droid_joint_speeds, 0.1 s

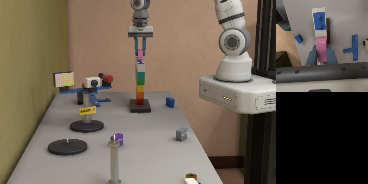R joints 49 13 121 0 46 -117, 335 -321 264, 0 0 -100, 92 -38 0, 21. Torso joints 548. Base. Camera 1187 1431 533, -42 -88 -22, -90 43 0

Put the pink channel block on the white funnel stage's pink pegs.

[0.01, 0.05, 0.06, 0.00, -0.11, -0.01, 0.99, 0.000, 0.000, 0.000, 0.00]
